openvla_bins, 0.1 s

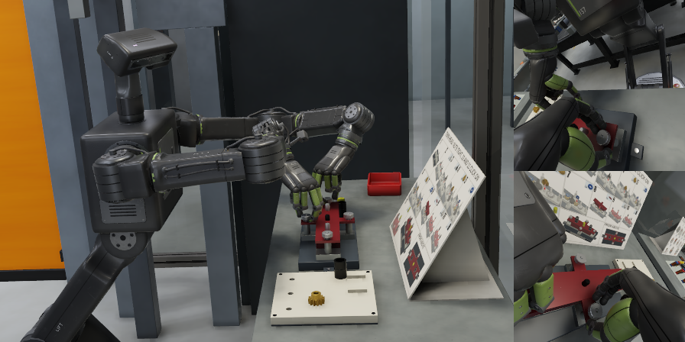R 122 107 1797, 8 96 28, 66 17 -74, 29, tips 15 25 124, 23 69 125, 6 69 125, -10 40 66, -21 39 60. L 188 68 1909, 7 96 28, 79 -22 57, 29, tips 15 -25 125, 24 -69 125, 6 -69 125, -10 -40 66, -21 -39 60. Base. Camera 703, -7 -96 -28

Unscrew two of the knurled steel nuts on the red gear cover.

127 128 128 128 129 129 79 128 128 128 128 128 128 128 128 128 128 128 128 128 128 128 128 128 128 128 128 128 78 128 128 128 128 128 128 128 128 128 128 128 128 128 128 128 128 128 128
